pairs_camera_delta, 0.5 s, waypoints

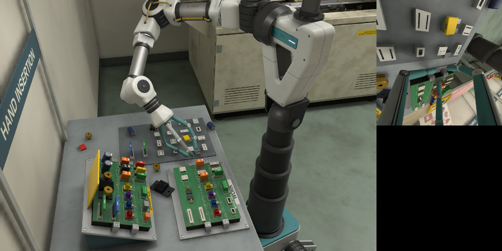R 6 98 1257, 60 77 21, 75 -46 -46, 36, tips 0 -15 200, 25 14 200, -25 14 199. Base. Camera 892, -1 -79 -61

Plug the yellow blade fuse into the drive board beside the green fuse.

position x=-4 y=-15 z=+3 rotation rx=-10.3 ry=-17.1 rz=-7.1 grip=-1 thumb thumb_x=+0 thumb_y=+1 thumb_z=+0 index index_x=+0 index_y=+0 index_z=+1 middle middle_x=+0 middle_y=+0 middle_z=+0 | base forward=+0 left=+0 turn_left=+0.0
